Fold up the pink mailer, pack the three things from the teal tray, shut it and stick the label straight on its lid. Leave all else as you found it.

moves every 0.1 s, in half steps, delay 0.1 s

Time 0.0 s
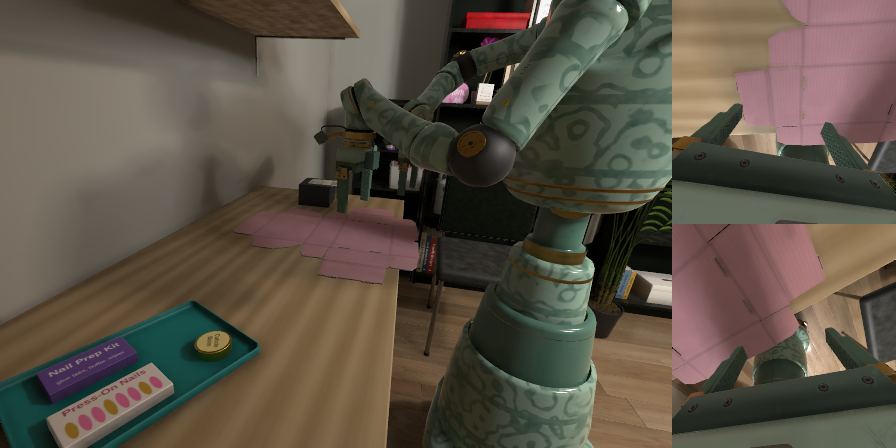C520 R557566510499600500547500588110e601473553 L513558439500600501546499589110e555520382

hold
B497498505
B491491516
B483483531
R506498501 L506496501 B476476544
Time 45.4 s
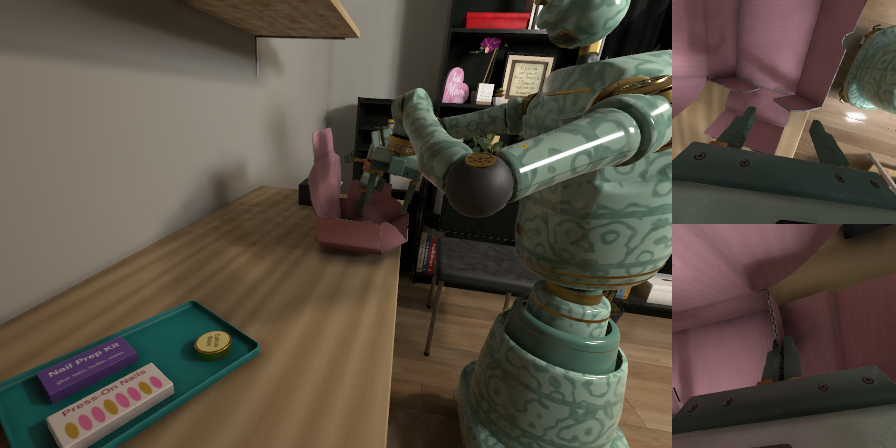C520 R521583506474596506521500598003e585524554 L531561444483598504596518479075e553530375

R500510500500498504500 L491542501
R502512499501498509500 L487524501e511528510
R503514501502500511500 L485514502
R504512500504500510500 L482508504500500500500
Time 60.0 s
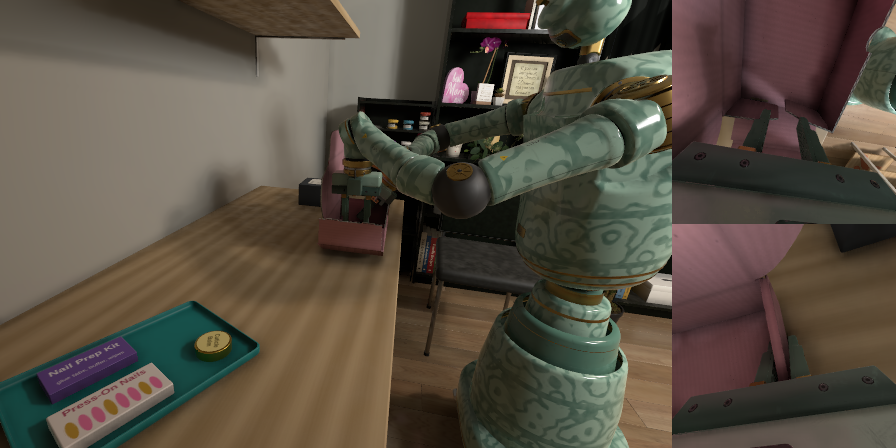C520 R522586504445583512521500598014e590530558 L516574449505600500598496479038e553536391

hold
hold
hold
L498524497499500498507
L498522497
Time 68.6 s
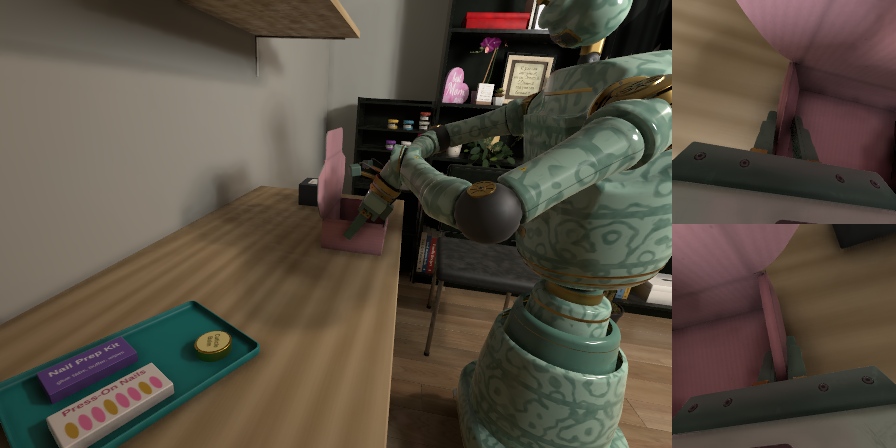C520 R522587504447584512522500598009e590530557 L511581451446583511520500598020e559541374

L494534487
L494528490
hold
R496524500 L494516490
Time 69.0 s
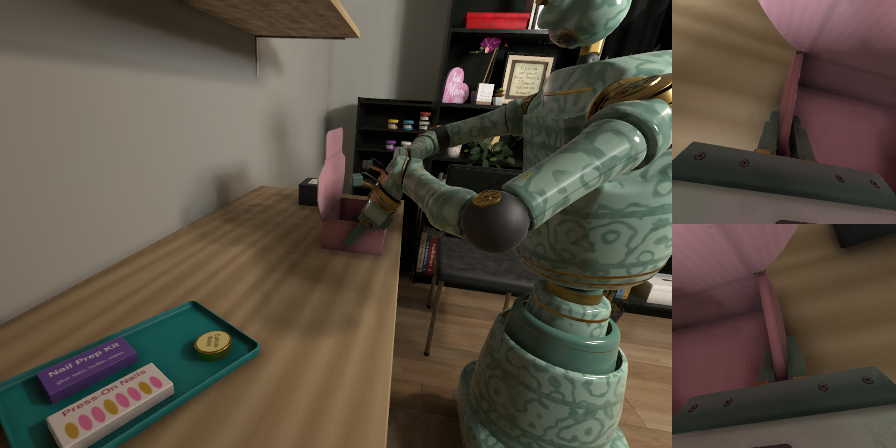C520 R522587504447584512522500598009e590530557 L511585450445582513521499598016e560543373

hold
R497502499500500500500 L497502499500500500500
hold
hold
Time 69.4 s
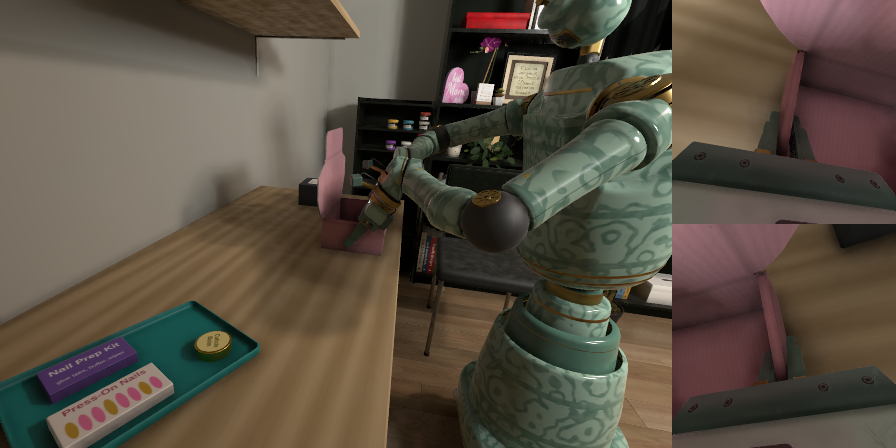C520 R522587504447584512522500598009e590530557 L511585450446583513521499598016e560543373

hold
hold
R500514500501500502500 L499510494498498501500
R500524500500500504500 L496516490497498502492
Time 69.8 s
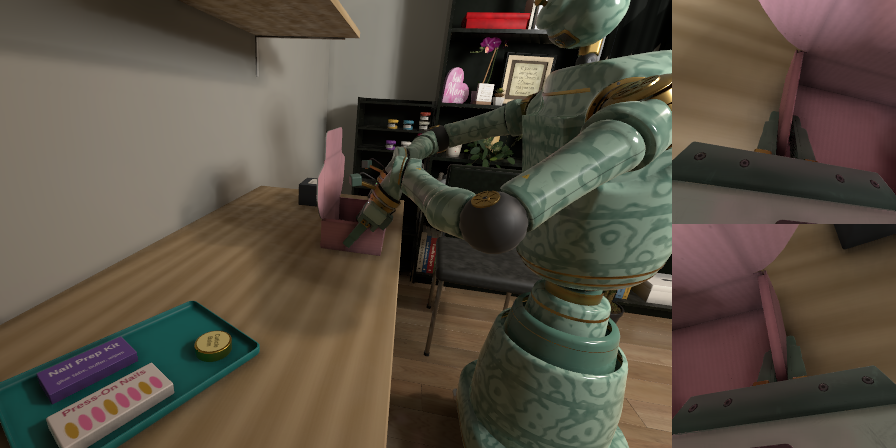C520 R522587504447584512521500598009e590530557 L511585450446583513521498598016e560543373

R500526500 L496518490
hold
R501526502 L498518497
L498520497500500500497
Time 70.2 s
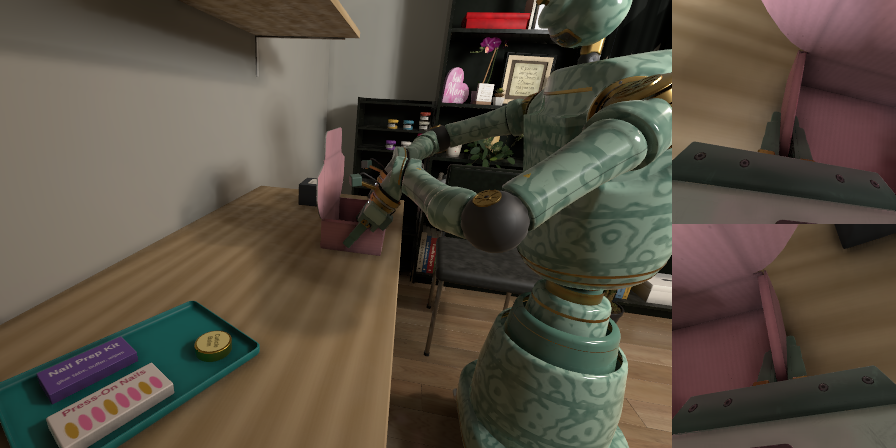C520 R522587504447584512521500598009e590530557 L511586449445583511520500598011e560543373

L498524497500500500497
L498528497
L498530497
L498534497
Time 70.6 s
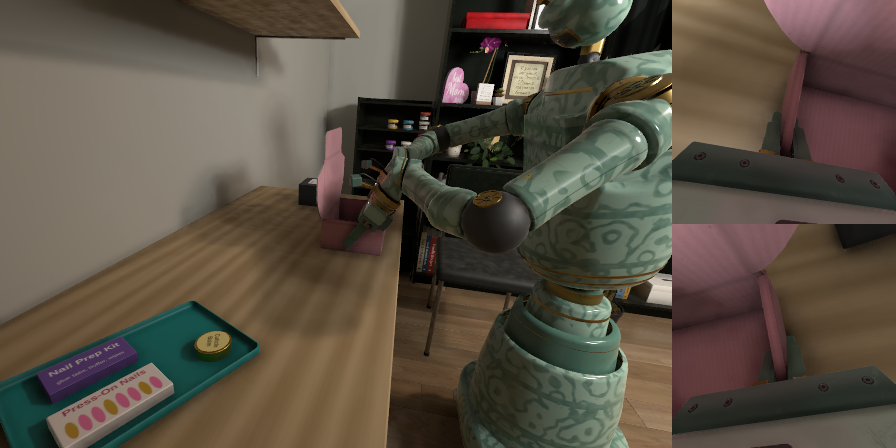C520 R522587504447584511521500598009e590530557 L511586449445583511519499598009e561543373

L499536498
L499536498
L499536498
hold
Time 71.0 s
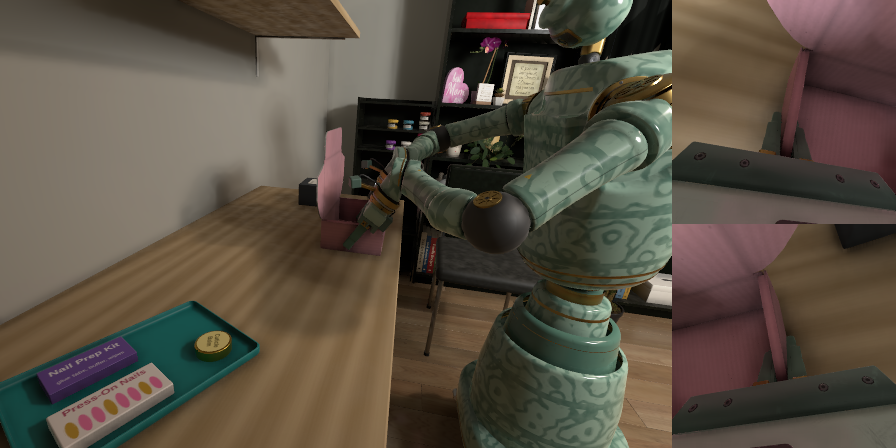C520 R522587504447584512521500598009e590530557 L511587449446583511519499598010e561544373

L496534498
hold
hold
hold
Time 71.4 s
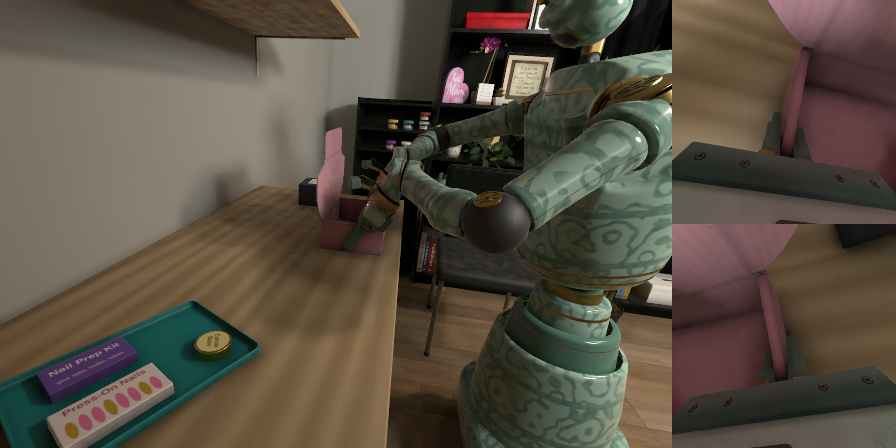C520 R522587504447584511521500598009e590530557 L511587449446584511520500598009e561544373

R501518502501502506517 L497524499499500503517
R501510502 L499514498
R501502502 L497502499
R503488501501500506510 L502488499501500506510
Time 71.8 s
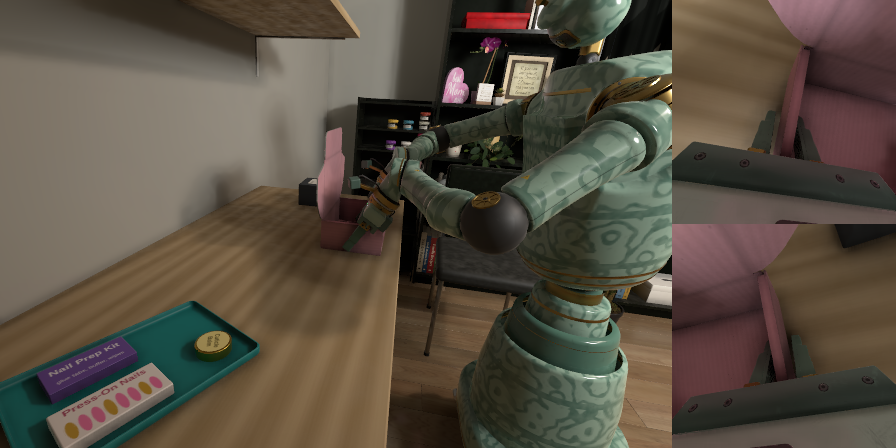C520 R522587504447584511522500598026e590531557 L511587449447584511520500598026e560544373

R516456499 L516454495
R531422497502498503500e501460521 L532422492e491470485
R542408495501498502500e500448523 L542408488
R545414501500494500534 L541412482
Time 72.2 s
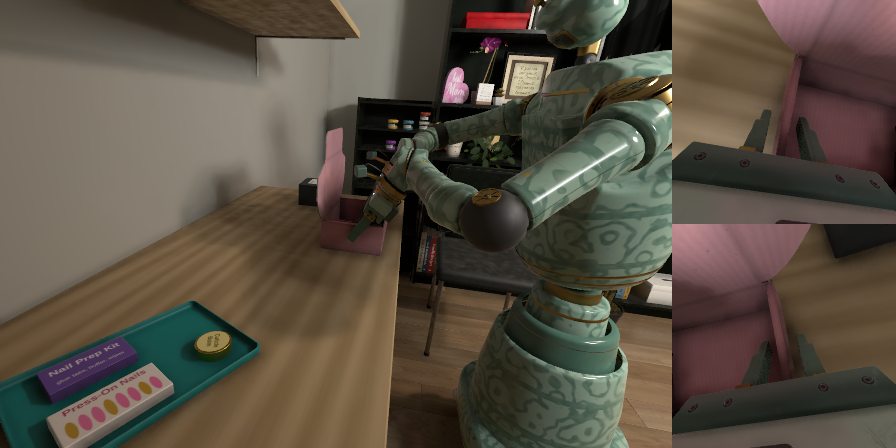C520 R525578503446583511521500598036e590526560 L515577448445583512520499598036e559541371

R556442529501476497500 L521424450
R571468558502456496500 L504436415
R578480569501448494500 L497444399
R580484573503444493500 L492448395499498498540
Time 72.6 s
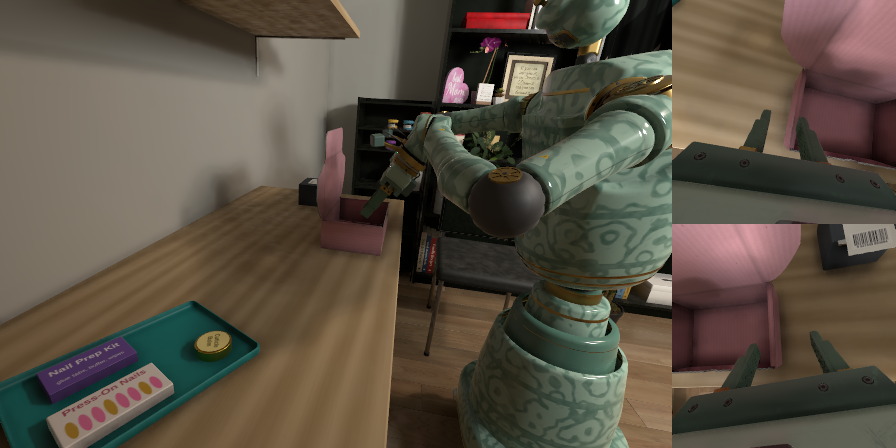C520 R538564509445583502503499600070e600518573 L520560438445582512520499598036e560532361

R580484573503444493500 L482458394500494496540
R578484574502446492500 L473468392499488494540
R578482574500444493500 L464478391499482491518
R578482569501446494500 L455486392498478489500
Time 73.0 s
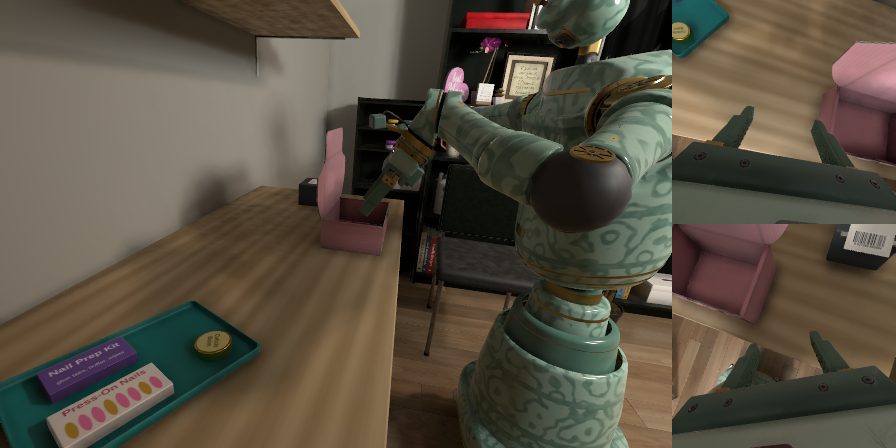C520 R555561525453586482462498593070e629512589 L516551415446584509516499599081e569522343

R572482564501450494500 L451492394498478489500
R562484556500456496500 L449492395500476488500
R543488539501470497500 L449492395500476488500
R525494522501484497500 L451492397499478491500
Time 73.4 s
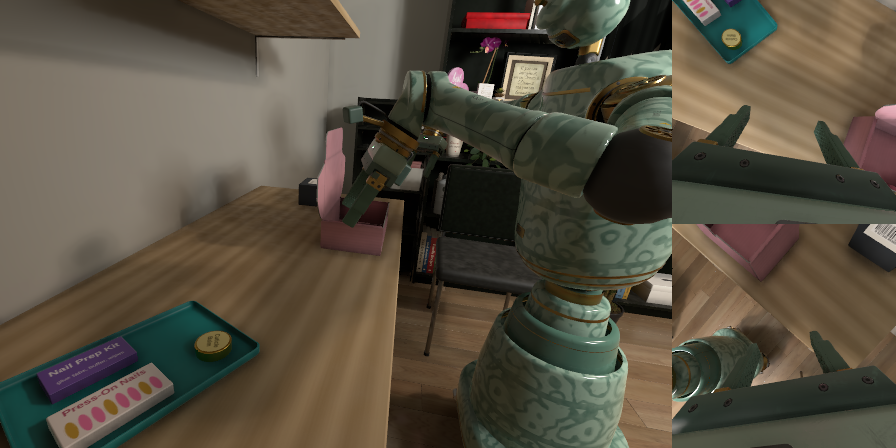C520 R570557538465588467431499572070e652505592 L506548391453588501499498600090e575517335

R509498511499492498500 L449492395499478491500
R503500505 L451492397499478491500
L456494405499478491500
L462494420499482491500
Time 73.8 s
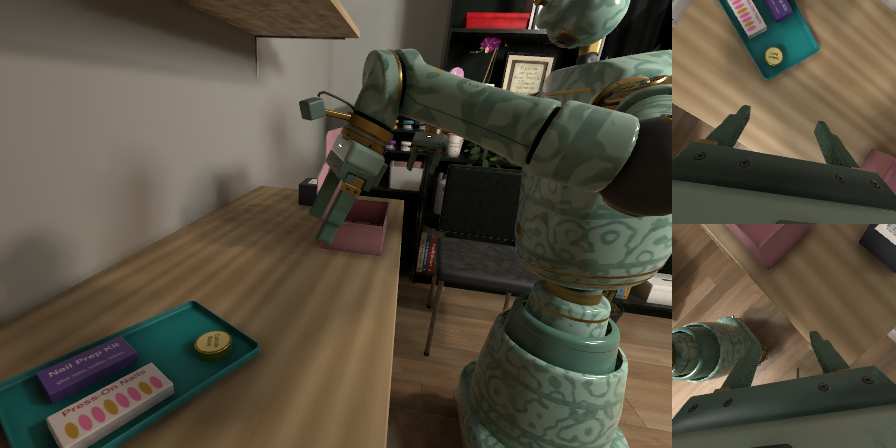C520 R573556541469588465425500566070e656504591 L495547368460592494482499598090e576515334

L475496445499488494500
L487498471497492499500
L494498490
L498498497
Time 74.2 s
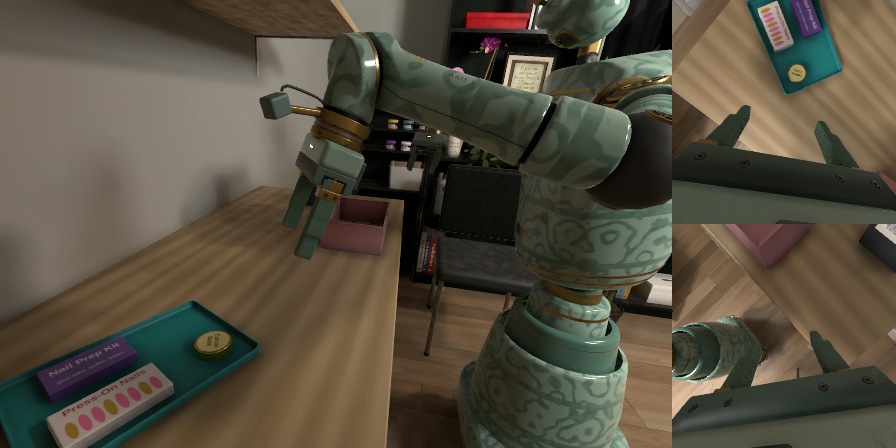C520 R574556542469588465425500566070e656504591 L489546355466593491472500596090e573514336

L499500498500500500500
hold
hold
hold
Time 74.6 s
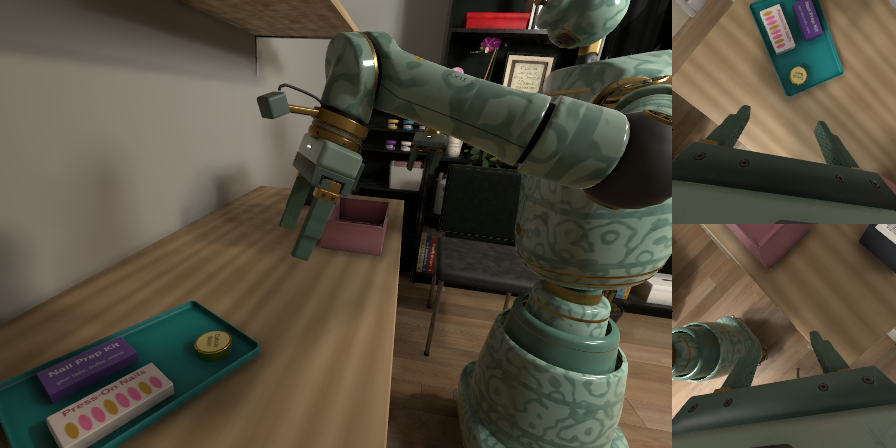C520 R574556542469588465425500566070e656504591 L488546355466593490472500596090e573514336

hold
L503498501
R503500501 L506498501
hold
R503498501
hold
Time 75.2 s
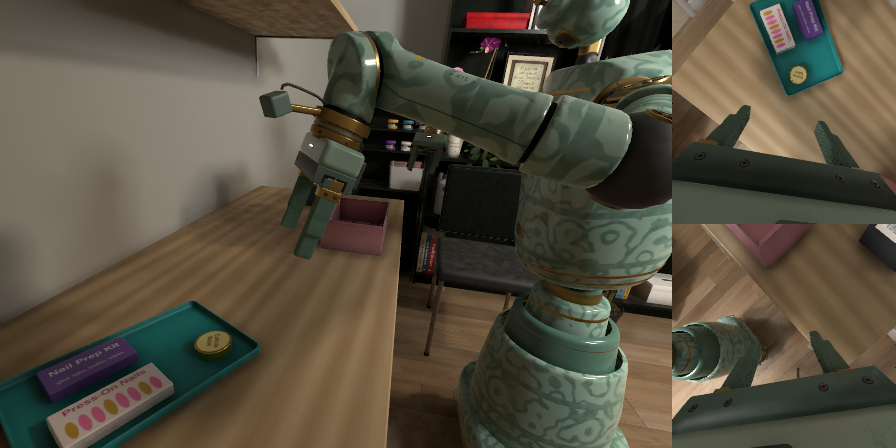C520 R574556542469588465425500566070e656504591 L489546355465593490472500596090e573514336

L500498500
R502500499
B500504495
B500512486
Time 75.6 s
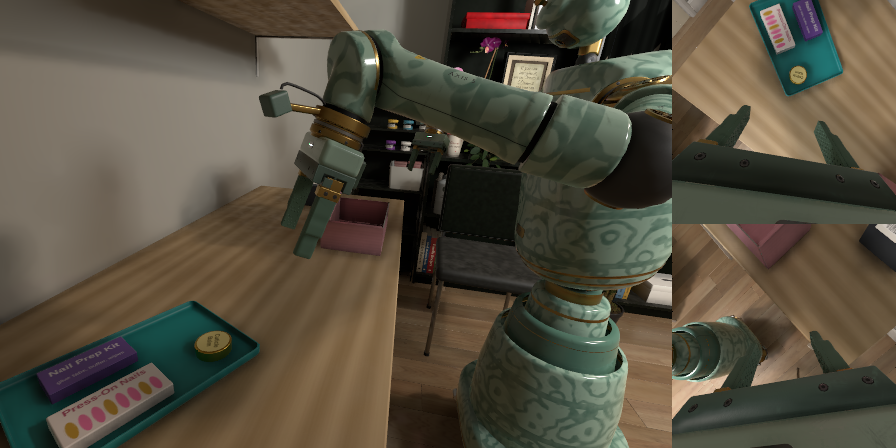C520 R574556542469588465425500566070e657504591 L489545355466593490472500596090e573514336

B500522475
B500532465
B500539457
B500545449
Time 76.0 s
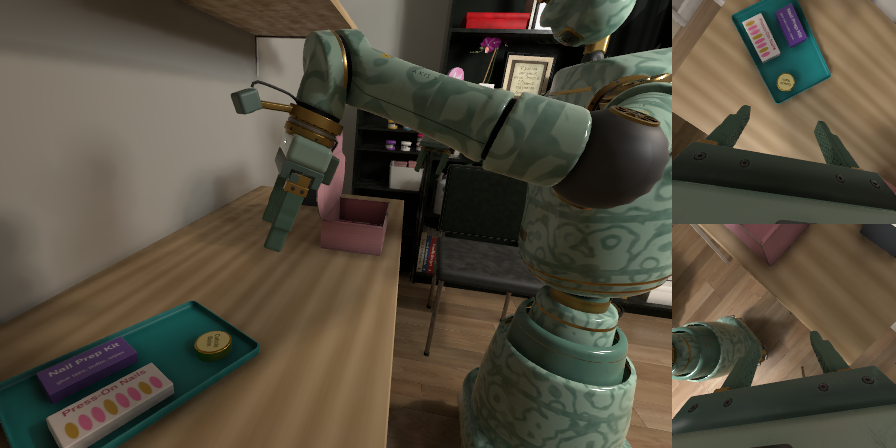C520 R580556538466588467431500573070e665504582 L479545360465593493480500598090e564514334

B500551443
B501555439
B502557436
B502558436
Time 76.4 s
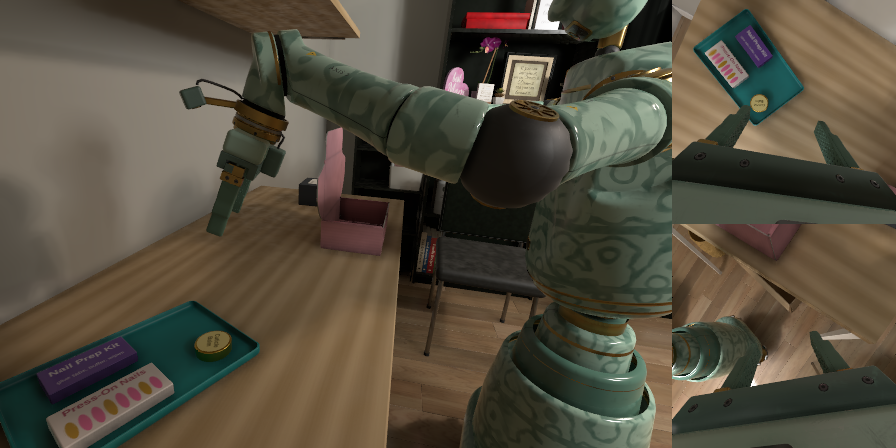C520 R591556528461588474445500584070e682504559 L460545371464593500498500600090e540514331

B501556437
B501553440
B501549445
B500543452
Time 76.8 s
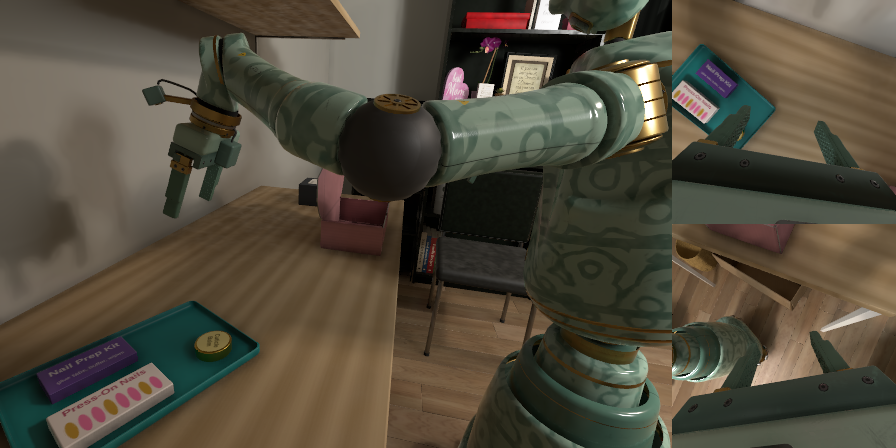C520 R601556517456588482462500593070e696504528 L442545387465593506517500599090e513514332

B500535461
B500527470
B500518480
B500509490
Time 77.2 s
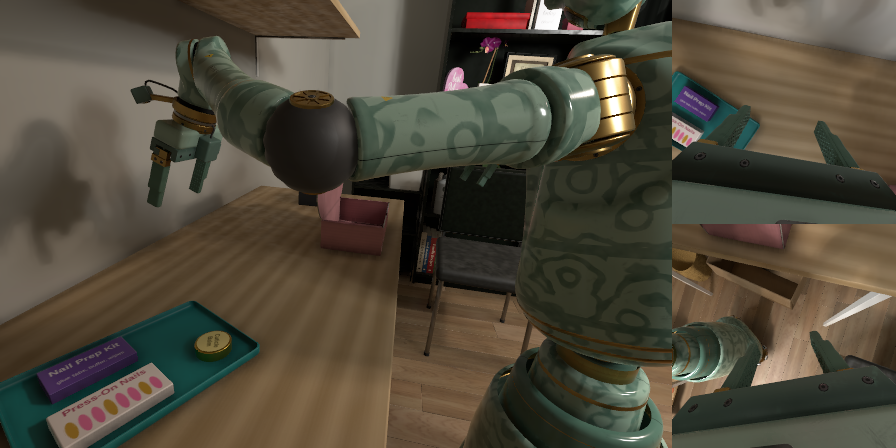C520 R605556509455588487473500596070e702504508 L433546398466593510528500596090e496514336

hold
hold
hold
hold
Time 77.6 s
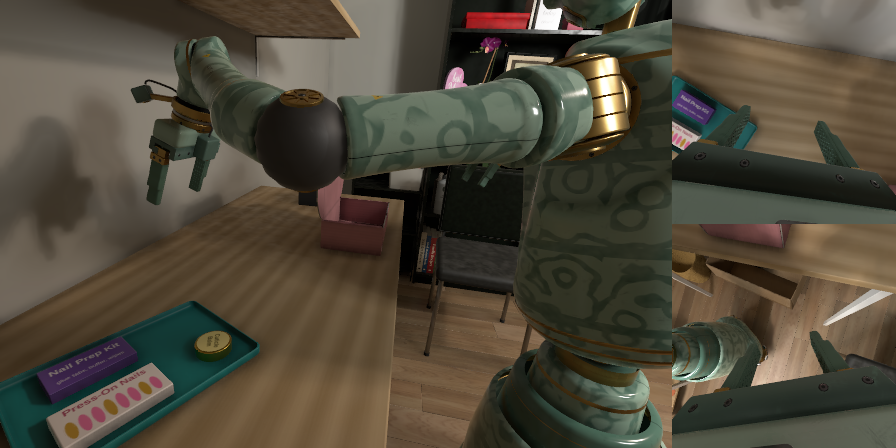C520 R606556508455588487474500596070e702504505 L433545399466593510529500596090e493514337

L512518455501474497474
L524534410502446496500
L529540391502438496500
L530540392501438494500
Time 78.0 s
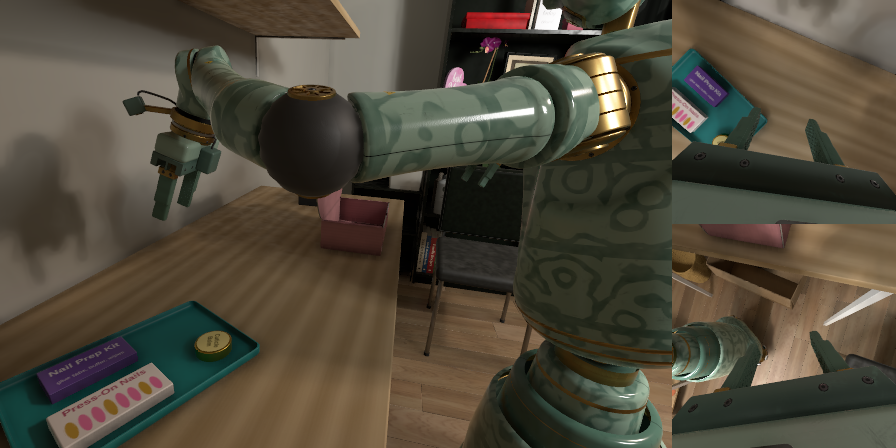C520 R606556508455588487474500596070e702504505 L436551386466594503503498600064e496513329

L529540395500436493500
L528542396503436493500
L528542393501438494500
L529540395501440494500
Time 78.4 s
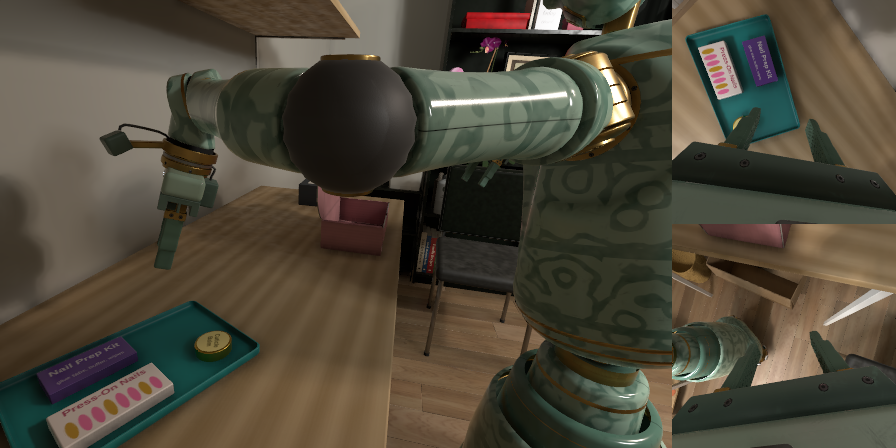C520 R606556508455588487474500596070e702504505 L442560363472595489456498590064e503508315

L527536406501444494500
L522530418501450494500
L515520444501466497500
L509512469501482497500
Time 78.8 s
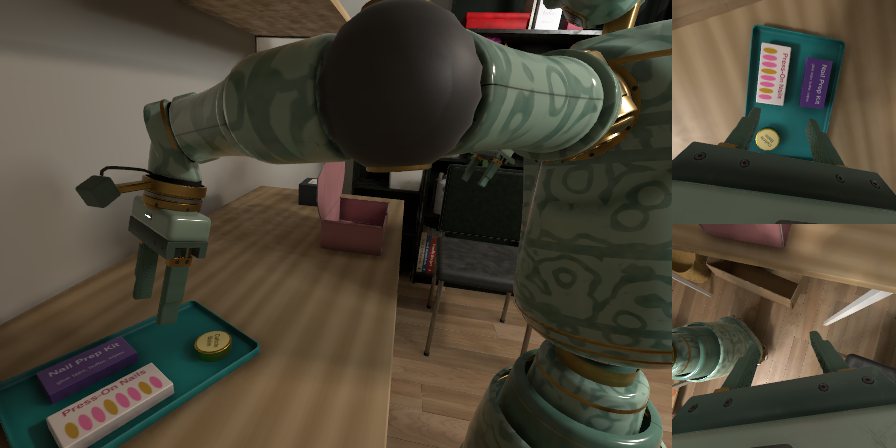C520 R606556508455588487474500596070e702504505 L447568343482597481424499565064e509502306

L503504486499492498500
hold
hold
L486530466500500500500
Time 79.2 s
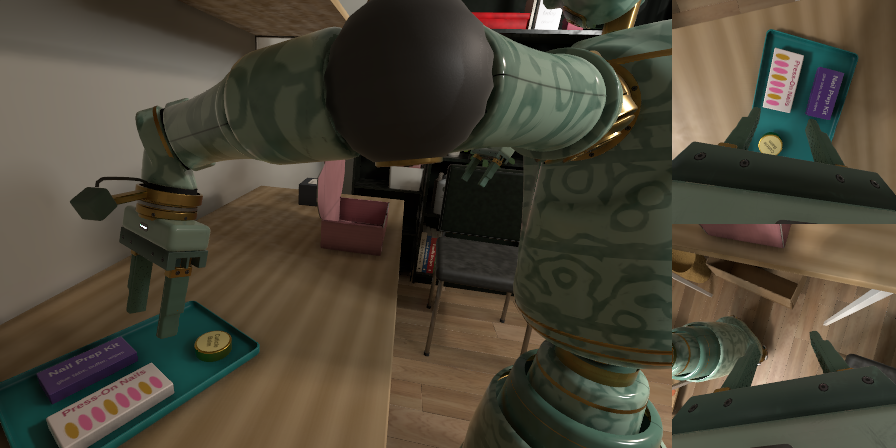C520 R606556508455588487474500596070e702504505 L448569341484597479421500561064e510501305

L472562435
L470578436500498500500
L476576454
L487556475
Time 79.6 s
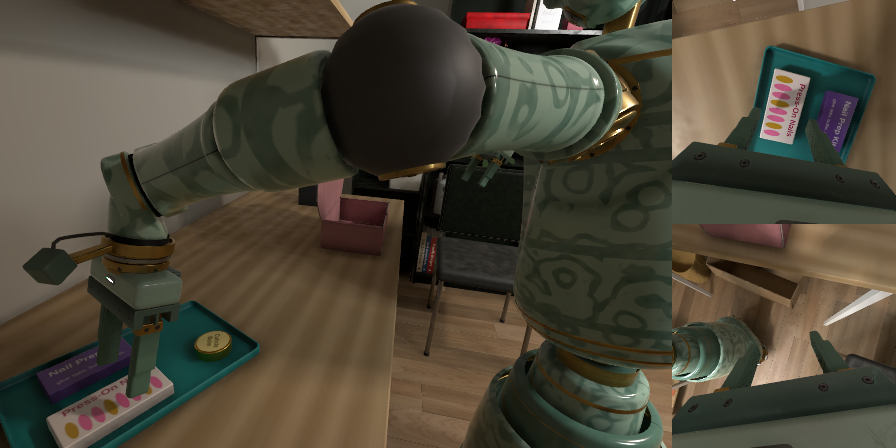C520 R606556508455588487474500596070e702504505 L443583330485597479420501560064e509503306

L498532492
L502514499
L500504500501500502496
L500500500
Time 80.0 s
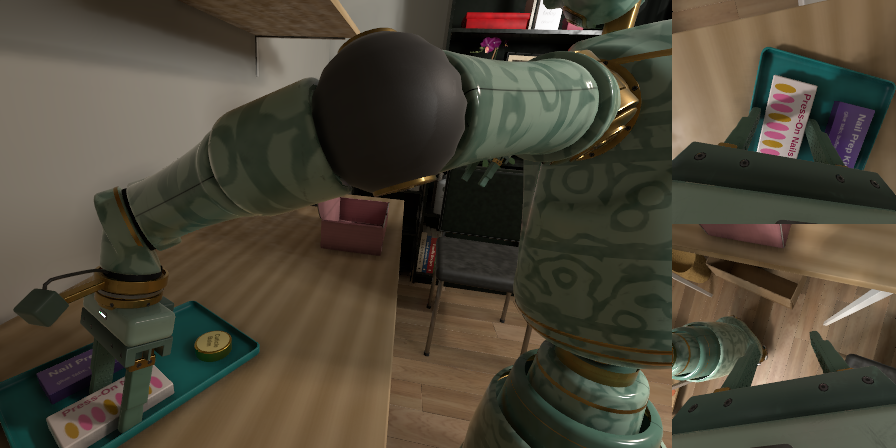C520 R606556508455588487474500596070e702504505 L442589328485597479420500560061e508506308

L502500499500500500496
hold
L500498500500500500496
L500498500
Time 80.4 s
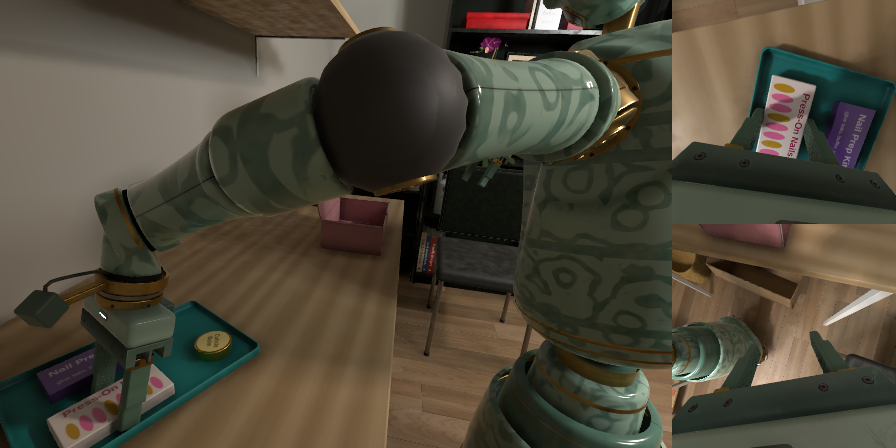C520 R606556508455588487474500596070e702504505 L442589328485597479420500560055e508506307

L500492500
L500458500
L500420500500500500496
L500404500
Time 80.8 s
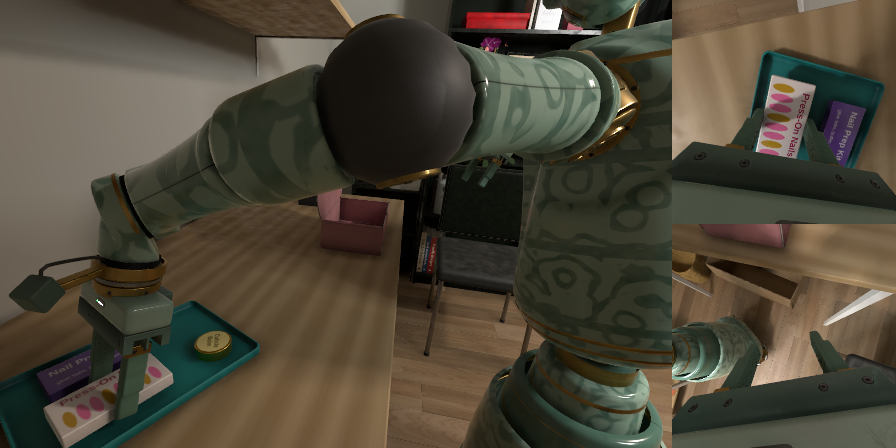C520 R606556508455588487474500596070e702504505 L441583328484597479420500560054e509504307

L500410500
L500446500
L502484499
L500498500
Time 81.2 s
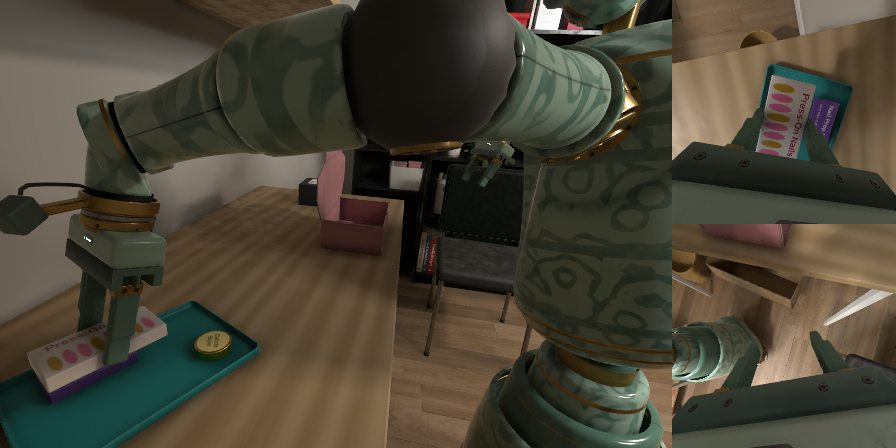C520 R606556508455588487474500596070e702504505 L442568328485597479420500560054e512499304

hold
L506498506500502500500
L534488540500512500500
L564478578500524500500e515488486
L579474595500530500500
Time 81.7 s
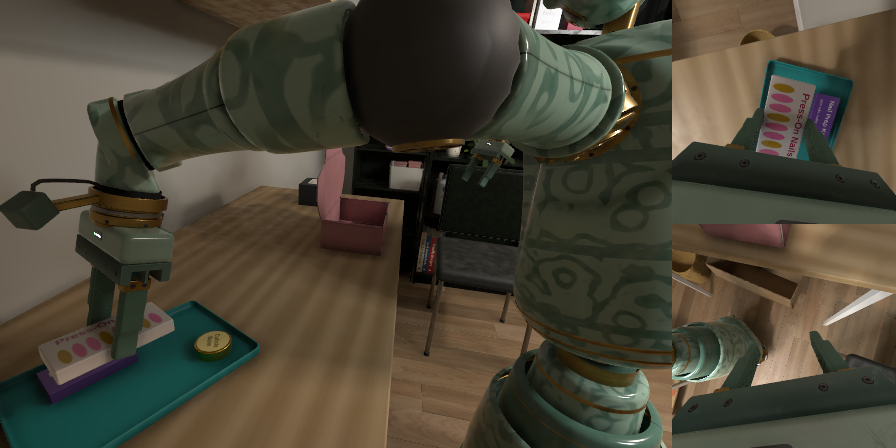C520 R606556508455588487474500596070e702504505 L445567332484597480422500563054e512498303

L582474600502530499500
L582480600501530497500
L581486601501532497500
L581492601501534497500
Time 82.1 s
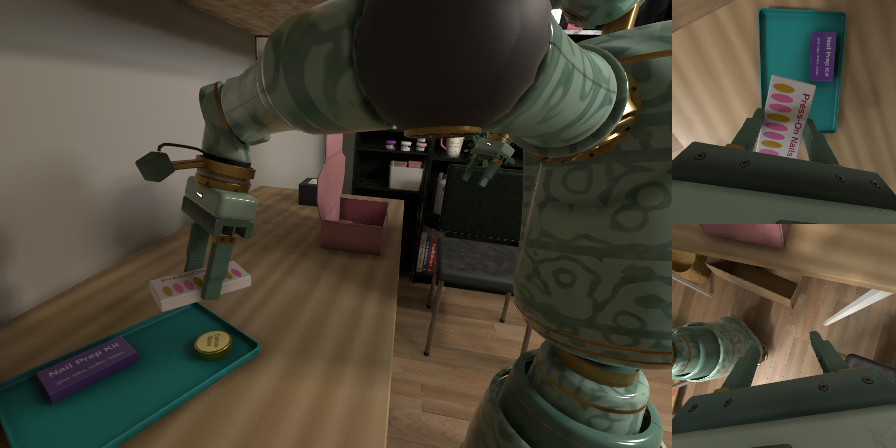C520 R606556508455588487474500596070e702504505 L462561353479596484439500579054e514497302

L583496601501534497500
L583500601502534499500
L584500603502536499500
L582500602501536497500e452558579
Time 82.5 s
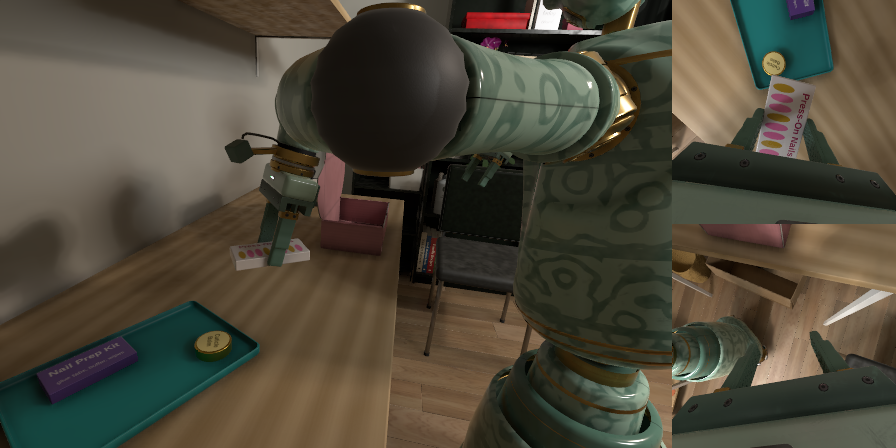C520 R606556508455588487474500596070e702504505 L480560375476597490461500592054e507505309

L580500603499536498500e451556591
L581500605500536500500e454548608
L581500605502534499500e459532617
L577500606502534499500e465506622
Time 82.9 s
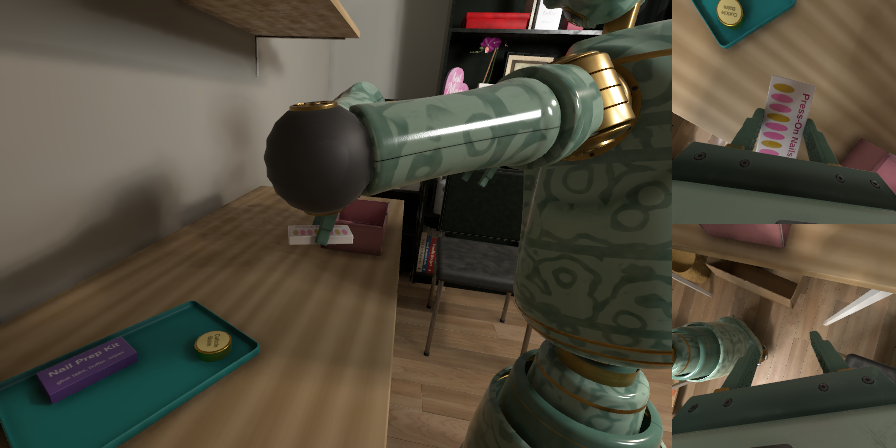C520 R606556508455588487474500596070e702504505 L498560398474597496488501599054e496517329

L572500606502536499500e474490626
L562500608502528499500e486488626
L553502609502520499500e499488625
L539502610502512499500e508486617
